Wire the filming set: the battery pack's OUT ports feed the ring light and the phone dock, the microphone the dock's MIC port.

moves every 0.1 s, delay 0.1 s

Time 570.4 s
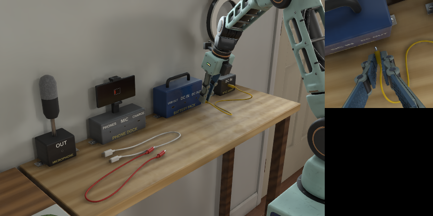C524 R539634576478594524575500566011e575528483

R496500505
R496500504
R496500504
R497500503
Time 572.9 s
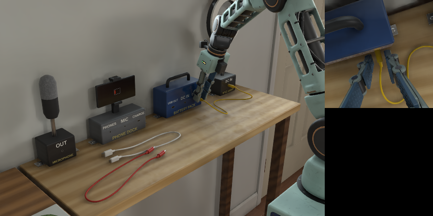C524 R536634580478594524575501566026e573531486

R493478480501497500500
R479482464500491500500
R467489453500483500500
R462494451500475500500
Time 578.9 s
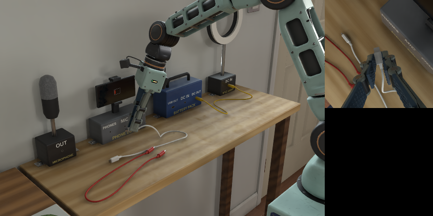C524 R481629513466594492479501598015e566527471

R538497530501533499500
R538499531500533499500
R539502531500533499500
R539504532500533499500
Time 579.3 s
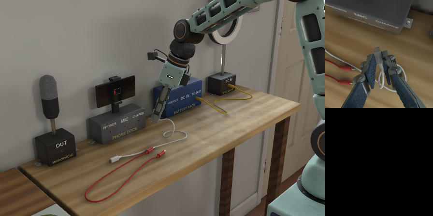C524 R500628527468594511534500594015e577522464

R540505533500533500500
R539507534500531500500
R533509534501521499500
R523510534501510499500
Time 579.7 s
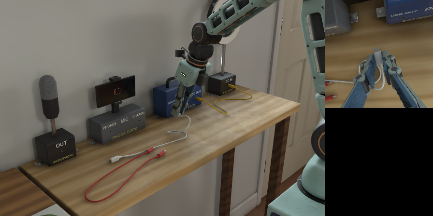C524 R515630539474594523568501573015e580521463

R509510529
R498508521
R495505510
R498501503
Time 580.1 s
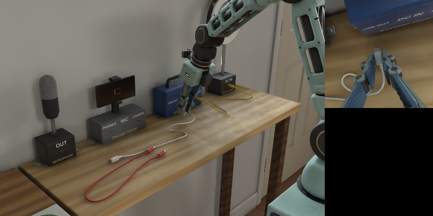C524 R519634550476594524572500569015e576523469

R500500500500500500500
hold
hold
hold
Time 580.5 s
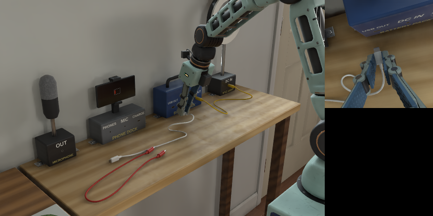C524 R519635551476594524572500569015e575524469

R496499507500501500500
R493498514499501501500
R493498515
R495499512
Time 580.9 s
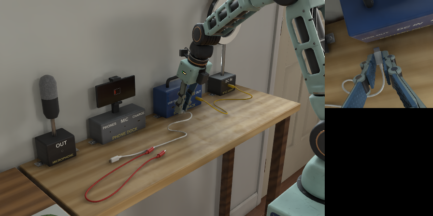C524 R517634554476594524573501569015e573525471

R495499508
R496500505e492503501
R496499504e493503500
R495500504e495503502
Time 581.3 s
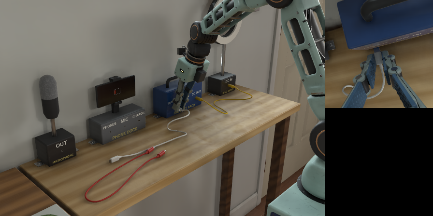C524 R515634558476594524572501569015e570527474

R495501506e496503504
R493500507
R491500508
R491500508
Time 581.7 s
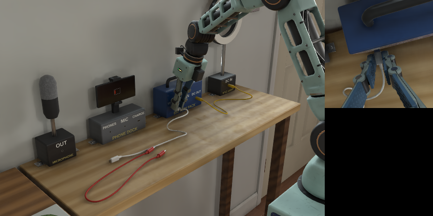C524 R514634559477595523573501569015e569528475

R492500507
hold
R498500502
R501500499
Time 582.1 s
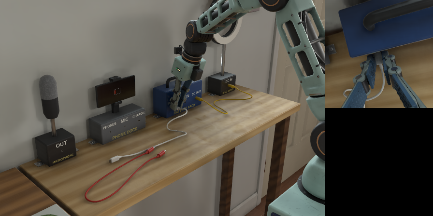C524 R513634560477595523573501569015e568528476

R501500498
hold
hold
R501499498500500499511
hold
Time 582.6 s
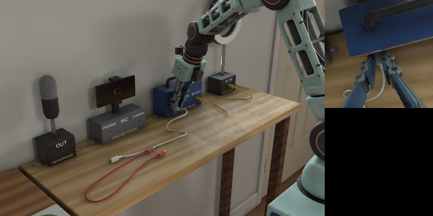C524 R513634560476594524573501569015e569528475

hold
R500500500
R501495497
R502484492
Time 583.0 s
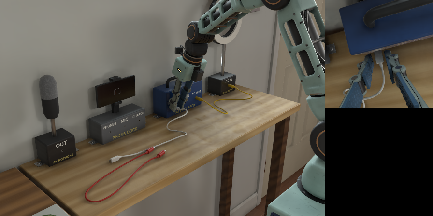C524 R513634559476594524573501569026e569527474

R497478479500495500500
R485481464500487500500
R475487455500478500500
R471494454500471500500
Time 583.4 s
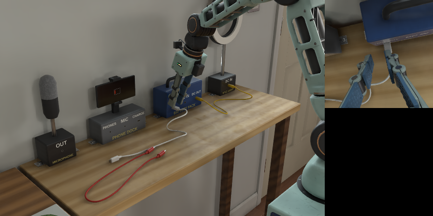C524 R511626551474594522566501575026e574524469

R471497457500468500500
R471498458499466500500
R471498458499466500500
R471498458499466500500
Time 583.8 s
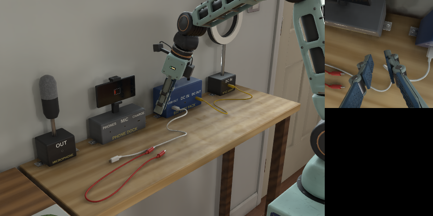C524 R498624532467594509526500597026e575523467

R472499458500466500500
R471500457500466501500
R472503457499467501500
R473505458499467501500
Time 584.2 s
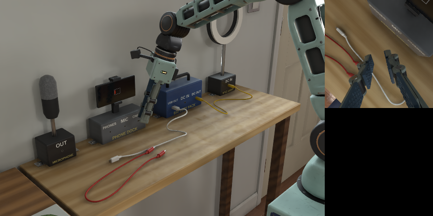C524 R485624513467594492475500597026e571525469

R473507459499471501500
R475508461500479500500
R479508467500488500500
R484506474
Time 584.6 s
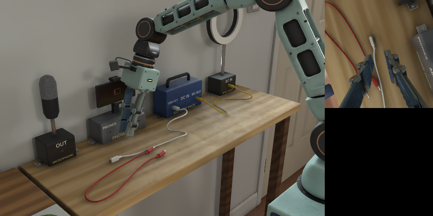C524 R473626496474594479438500578026e563529471

R490503486
R496501494
hold
hold
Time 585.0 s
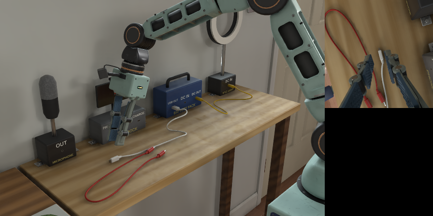C524 R468628489475594478435500576026e560530470

hold
R500505499502500502495
R501510497505500505489
R502515495509500508500
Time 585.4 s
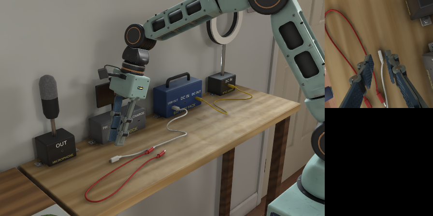C524 R468629489473594479435499576025e560530470

R503517495512500511500
R504517495512500511500
R503515496509500508500
R501512498505500504500
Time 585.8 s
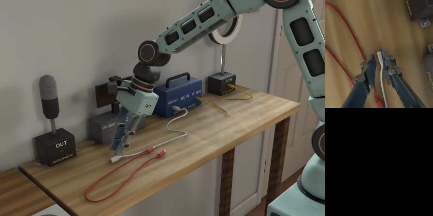C524 R469636487460592493436478574015e566526465

R500510500
R500505501502500501500
R499502502503500503500
R499503502504500504500
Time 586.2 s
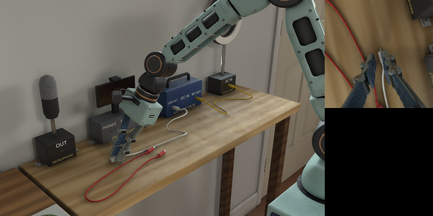C524 R469640486456590498437471572015e567525464

R499503502504500504497
R499504502504500503500
R499505501
R499505501496500496500
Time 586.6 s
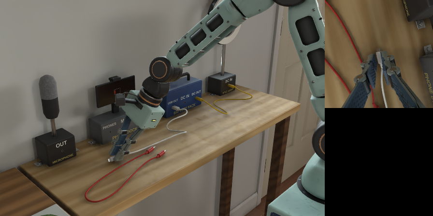C524 R468640487450587505440462570013e568525463

R499506501490500491500e485508509
R499507502487500488500
R498506501486500487500
R497505503486500487500
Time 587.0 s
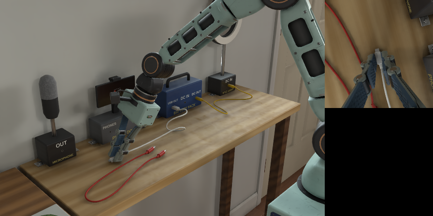C524 R467641488459591494436476573013e563527466

R497505503487500488500
R498505502492500493500
R499504501497500498493
R500503501500500500493
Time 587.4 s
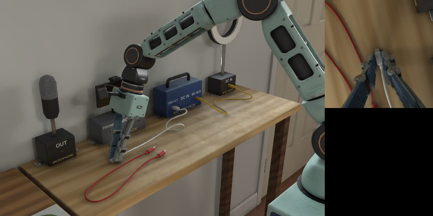C524 R466642489474594478434500575013e555534473

R500502500500500500494
hold
hold
hold
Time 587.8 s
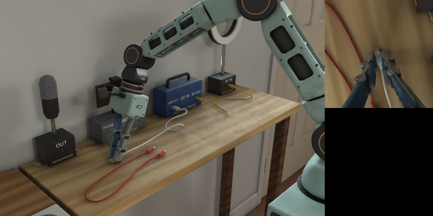C524 R466642489474594478434500575012e555534473

hold
R503490504500502499500
R507477508500506499500
R511471512500517500500
R514476515500528500500
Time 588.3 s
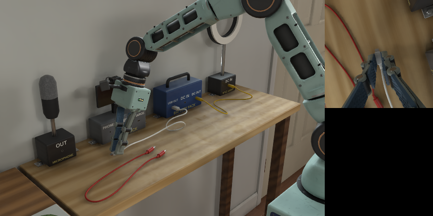C524 R468636491473594480440500580012e557532472

R516483518500534500500
R517488520500535500500
R519493521500535499500
R519496522500535499500
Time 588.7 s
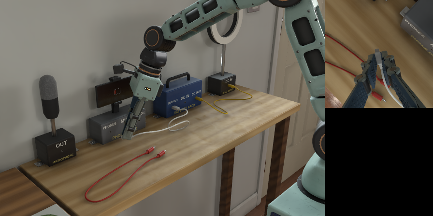C524 R477629500466594497493500600012e569524462

R519499522500535499500
R520501522500535499500
R520504522501536500500
R518507522501535500500
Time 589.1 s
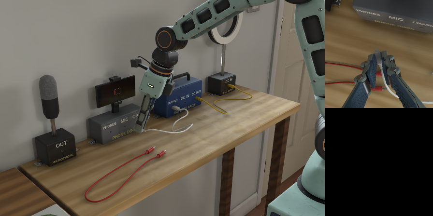C524 R485628509468594512538501593012e572522458

R514509525500530500500
R510511528500523499500
R502511526500513499500
R495509519
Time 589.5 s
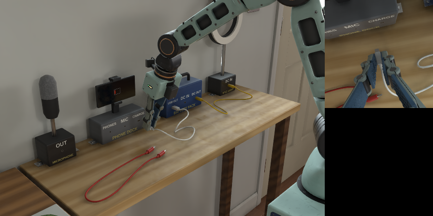C524 R491633519476594524571500570012e570523457

R495505511
hold
hold
hold
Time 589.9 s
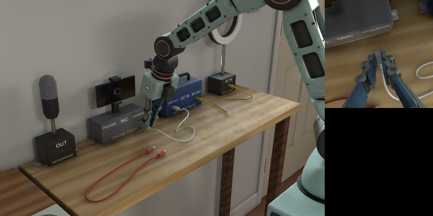C524 R489634523476594524572500570012e565525459

R495499508500502501500
R491499515
R492500516
R494499513
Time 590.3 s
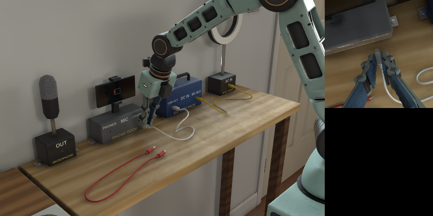C524 R487634528476594525573500568012e563526461

R495499508
R496500505
R496500504
R496499504
